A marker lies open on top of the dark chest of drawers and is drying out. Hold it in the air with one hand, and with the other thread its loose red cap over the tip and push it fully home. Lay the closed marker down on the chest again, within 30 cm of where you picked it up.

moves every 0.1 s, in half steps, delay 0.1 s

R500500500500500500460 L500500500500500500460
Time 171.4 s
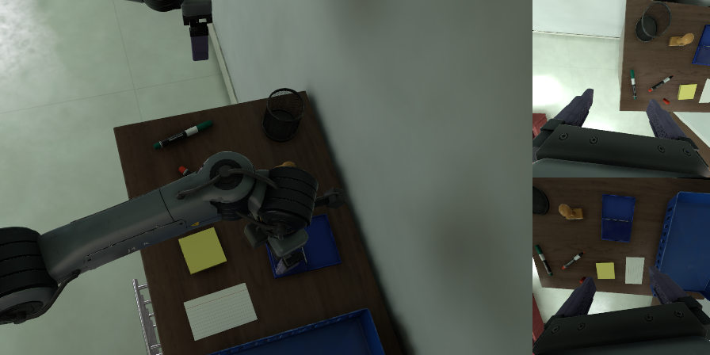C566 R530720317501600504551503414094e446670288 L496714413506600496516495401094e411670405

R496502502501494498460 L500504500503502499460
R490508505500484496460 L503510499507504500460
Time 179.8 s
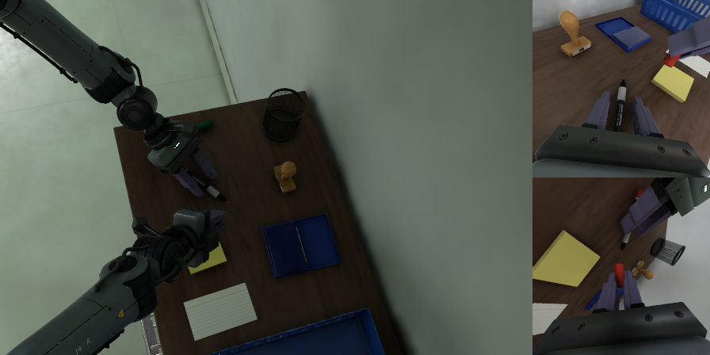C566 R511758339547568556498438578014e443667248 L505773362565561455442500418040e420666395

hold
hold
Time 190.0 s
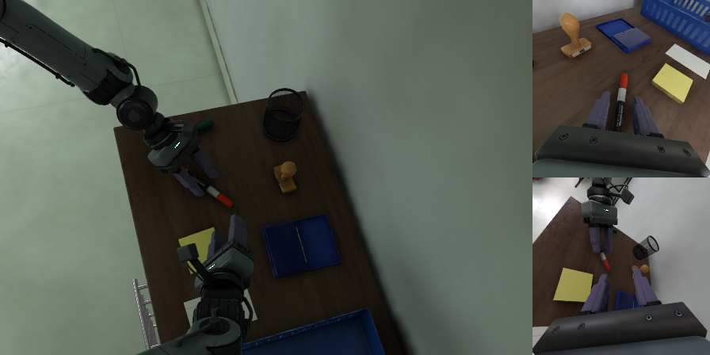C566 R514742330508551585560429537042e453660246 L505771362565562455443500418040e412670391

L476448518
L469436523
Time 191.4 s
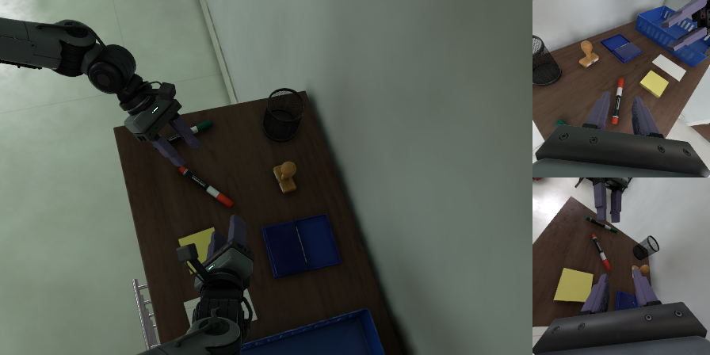C566 R514742330508551585560429537042e453661246 L495751369565562455443500418040e383677381

hold
hold
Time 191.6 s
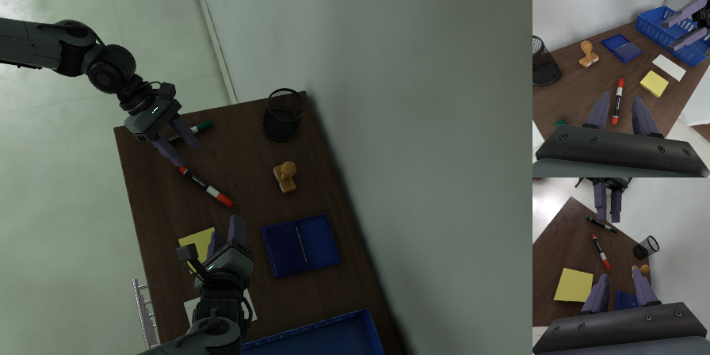C566 R514742330508551585560429537042e453661246 L495751369565562455443500418040e383677381

done
